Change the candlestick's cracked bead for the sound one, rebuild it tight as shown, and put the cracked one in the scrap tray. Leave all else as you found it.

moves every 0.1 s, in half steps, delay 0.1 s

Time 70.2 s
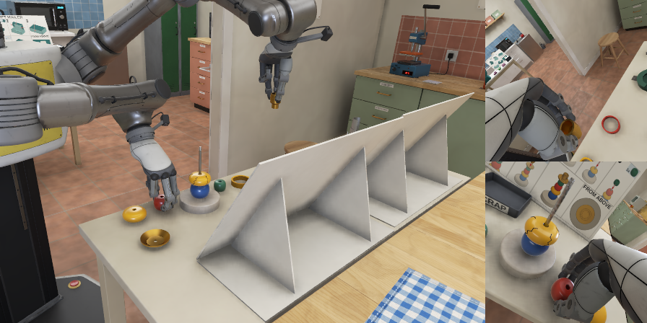C523 R457613442500600500564500423032t514524634i526572636m507573635r489547560e409543384 L523557487501600500527500404020t515471634i526435636m507435635r489453560e458491512

R498498500t500500501i500501500m500501500 Lt494486496
R498494500t500499500 Lt494486496
R498492500i500501500m500501500 Lt494486496
R496482499t500499500i500501500m500501500 Lt494486496
R496470499t500498500i500502500m500502500e496472499 Lt494486496
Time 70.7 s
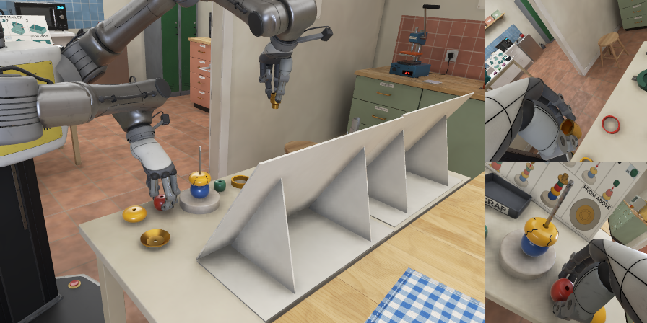C523 R457612442500600500564500423036t514522634i526573636m507575635r489547560e409542384 L523557487501600500527500404020t515471634i526435636m507435635r489453560e458491512

R500450500503496496500t499495500i500507500m500507500r500499502e489448494 Lt494486496
R506430501508490491500t499493500i500511500m500510500r500498505e479446480 Lt494486496
R513416504512484490500t499491500i500513500m500511500r500499506e473454469 Lt494486496
R525408506514482488500t498490500i500512500m500511500r500499506 Lt494486496
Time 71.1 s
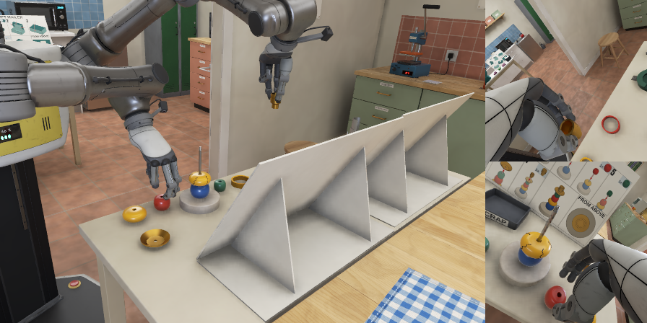C523 R458601443504600504567500426050t513516634i526582636m507583635r489545564e405531381 L523557487501600500527500404020t515471634i526435636m507435635r489453560e458491512

R537408510516480486500t498490500i500511500m500511500r500499505 Lt494487496
R546414514516480486500t499491500i499509500m500509500r500499504 Lt494486496
R558434518516480486500t499496500 Lt494486497
R567462521516480486500 Lt494486497
